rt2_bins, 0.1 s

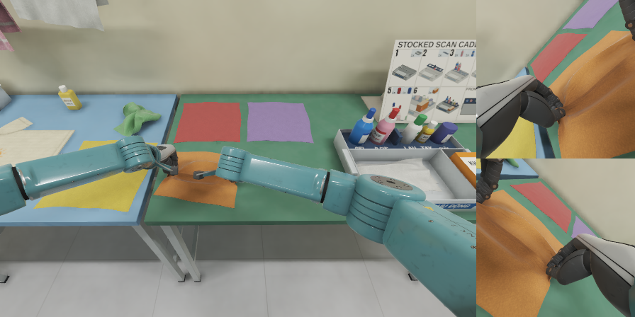R 544 14 17, 1 0 -100, 99 -11 1, 0, tips 18 41 123, 22 53 126, 5 43 124. L 572 213 16, 0 0 -100, -100 8 0, 0, tips 19 -41 122, 21 -55 125, 8 -53 125. Base. Head 0 49. Camera 133 0 578, 66 0 -75, 0 -100 0

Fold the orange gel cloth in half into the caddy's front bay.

0 128 129 132 128 128 128 255 128 128 128 128 128 128 128 128 128 127 129 131 128 129 128 255 128 128 128 128 128 128 128 128 128 128 128 128 128 128
